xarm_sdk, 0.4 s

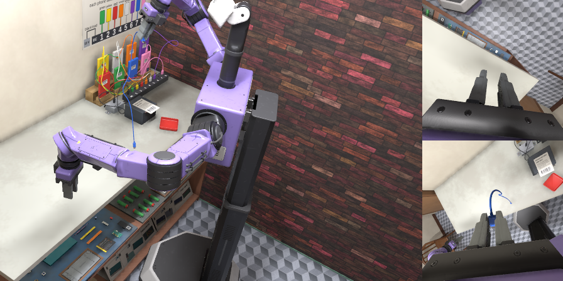R 401 -98 558, 35 8 -93, -55 -79 -27, 15. L 450 420 199, 0 0 -100, 0 100 0, 24. Base. Camera 5 1332 1215, 3 -80 -59, -97 -17 18
right.set_servo_cartesian([400.6, -97.7, 557.5, -163.7, -13.4, -38.7])
right.set_gripper_position(135)
left.set_servo_cartesian([450.5, 420.3, 199.5, -179.8, -0.2, -180.0])
left.set_gripper_position(217)
base.move(0.0, 0.0, 0.0)

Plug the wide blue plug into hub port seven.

right.set_servo_cartesian([387.9, -207.6, 629.4, -141.1, -22.4, -36.8])
right.set_gripper_position(4)
left.set_servo_cartesian([450.5, 420.0, 199.7, -179.9, -0.1, -180.0])
